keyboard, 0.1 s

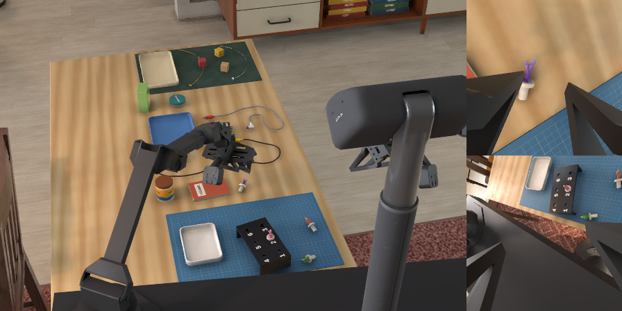R 269 979 1166, -69 72 12, 60 47 65, 66. L 7 1249 1481, 38 89 25, 86 -24 -46, 35. Camera 2050, -1 63 78, 100 1 0

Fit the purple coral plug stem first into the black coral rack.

L> w1
